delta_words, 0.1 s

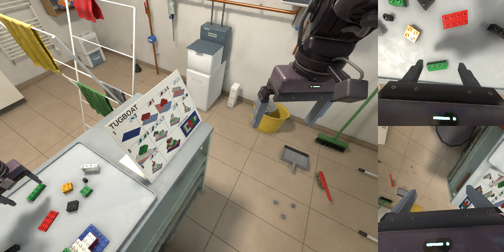R 205 278 263, 0 100 0, -100 0 -4, 110. L -566 608 235, 1 100 0, -51 0 -86, 77. Base. Camera 703, 0 75 66, 100 0 0

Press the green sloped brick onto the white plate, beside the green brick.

R right 0 tipaway 0 L left 24 down 10 away 21 ccw 10 B500500500
